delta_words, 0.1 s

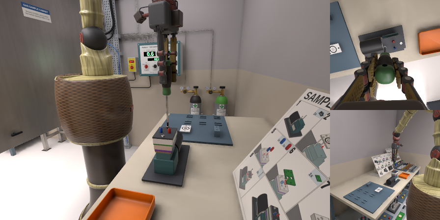R 2 38 488, 0 100 0, -42 0 -91, 30. Camera 336, -1 28 96, 100 3 0

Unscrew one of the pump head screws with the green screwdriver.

R left 1 down 2 near 1 tipaway 1 ccw 30 close 30
